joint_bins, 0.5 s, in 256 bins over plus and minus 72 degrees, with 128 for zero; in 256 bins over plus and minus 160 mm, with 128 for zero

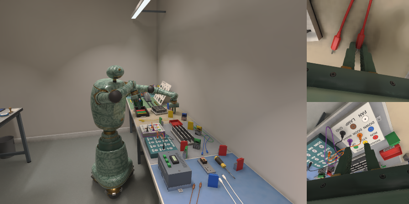R joints 118 41 -83 134 130 -112 120, 403 -127 238, 30 6 -95, -18 98 0, 27. L joints 88 44 -86 53 114 -96 -30, 614 420 12, 0 1 -100, 93 37 0, 12. Torso joints 253. Base. Camera 959 -1551 730, -28 92 -28, 96 29 -1

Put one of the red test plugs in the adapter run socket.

128 128 128 128 128 128 128 63 137 134 130 134 135 113 135 1 128 128 128 128
